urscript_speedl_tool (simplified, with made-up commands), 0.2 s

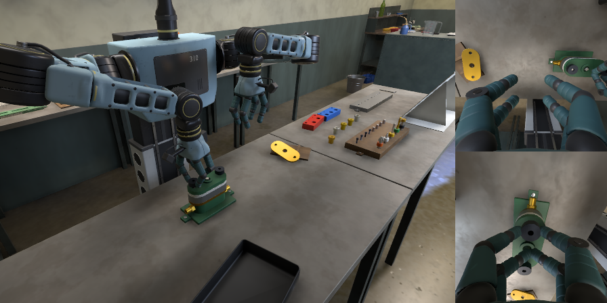R -90 434 630, 7 99 8, -78 0 62, 21, tips 19 -19 131, 19 18 131, -19 5 126, -19 -5 126. L 59 320 763, 0 100 0, -72 0 -70, 38, tips 19 27 131, 19 -27 131, -19 -27 131, -19 27 131. Base. Camera 554, -1 49 87, 100 2 0

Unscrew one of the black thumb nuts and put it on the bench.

right: speedl(in_tool([0.011, 0.040, -0.002, -0.26, -0.03, -2.13]), a=5)
right: rq_move(241)
right: set_thumb([0.000, 0.000, 0.000])
right: set_index([0.000, 0.000, 0.000])
right: set_middle([0.000, 0.000, 0.000])
right: set_ring([0.000, 0.000, 0.000])
left: speedl(in_tool([0.000, 0.000, 0.000, 0.00, 0.00, 0.00]), a=5)
left: rq_move(168)
left: set_thumb([0.000, 0.000, 0.000])
left: set_index([0.000, 0.000, 0.000])
left: set_middle([0.000, 0.000, 0.000])
left: set_ring([0.000, 0.000, 0.000])
set_base([0.000, 0.000, 0.00])
